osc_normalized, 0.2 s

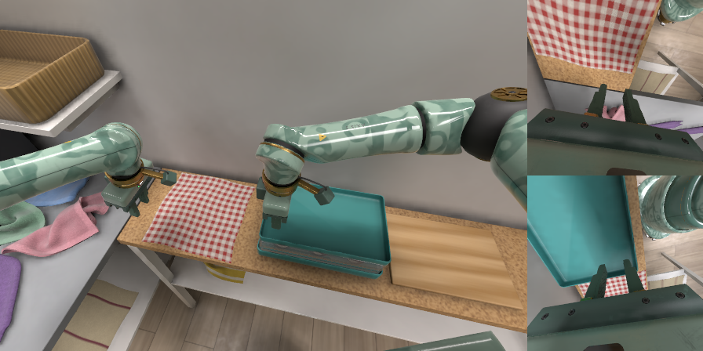R 406 -86 133, 0 0 -100, -93 36 0, 30. L 497 240 114, 7 19 -98, -92 39 0, 30. Base. Head -8 50. Camera 125 -11 622, 64 -9 -77, -15 -99 0

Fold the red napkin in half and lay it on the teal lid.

[0.174, 0.207, -0.001, 0.007, -0.007, -0.013, 0.45, 0.221, -0.098, -0.133, 0.000, -0.005, 0.011, 0.45, 0.000, 0.000, 0.000, 0.000, 0.000]
